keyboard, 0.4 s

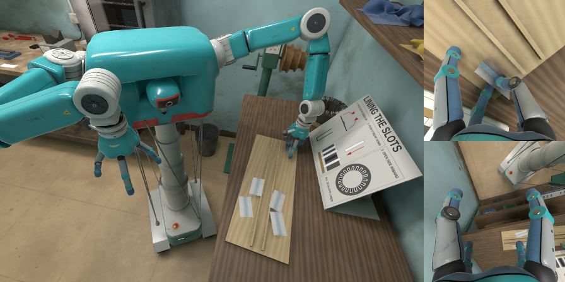R -196 421 322, 0 100 0, 95 0 31, 126, tips 0 -73 123, 72 0 123, 0 72 123, -72 0 123. L 390 680 660, -7 100 0, -94 -7 33, 0, tips 0 7 123, 75 0 122, 0 -7 123, -76 0 122. Base. Camera 1605, 2 71 71, 100 -3 0

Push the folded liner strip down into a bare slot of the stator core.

L> r2 s1 z7 thumb 0 1 0 index 11 0 -6 middle 0 -2 0 ring -11 0 -6
